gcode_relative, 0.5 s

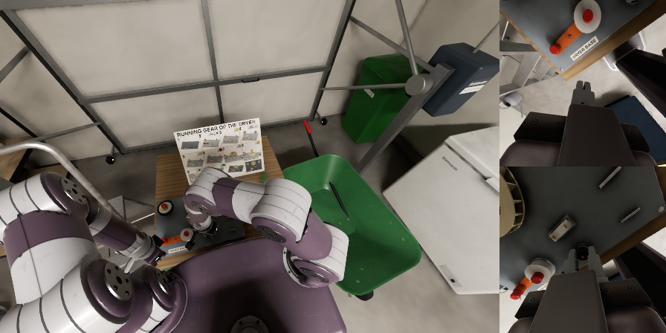R 288 94 42, 0 0 -100, -51 -86 0, 22. L 226 271 134, 0 1 -100, -74 -67 -1, 2. Base. Camera 12 -16 896, 56 -15 -82, -25 -97 0

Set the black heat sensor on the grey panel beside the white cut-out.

T1 G91 G1 X-0.2 Y0.1 Z-5.4 A-0.1 B0.0 C0.0 S0.0
T2 G91 G1 X0.0 Y0.0 Z0.0 A0.0 B0.0 C0.0 S5.9
